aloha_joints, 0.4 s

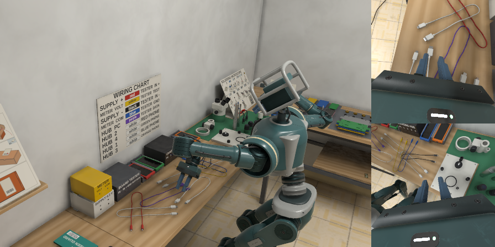R joints 116 119 -82 130 -64 82 -20, 292 -390 259, 54 39 -74, 59 -81 -1, 26. L joints 102 35 -125 117 -102 102 168, 379 281 55, 3 68 -74, 100 -5 -1, 25. Torso joints 297. Base. Camera -373 1526 1087, 46 -78 -43, -85 -53 4
[1.786, 0.614, -2.184, 2.051, -1.782, 1.788, 2.940, 0.23, 2.020, 2.085, -1.435, 2.270, -1.114, 1.433, -0.345, 0.24, 0.297, 0.000, 0.000, 0.000]

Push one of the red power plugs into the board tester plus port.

[1.787, 0.596, -2.167, 2.048, -1.761, 1.801, 2.951, 0.23, 2.020, 2.086, -1.435, 2.270, -1.114, 1.432, -0.346, 0.24, 0.297, 0.000, 0.000, 0.000]
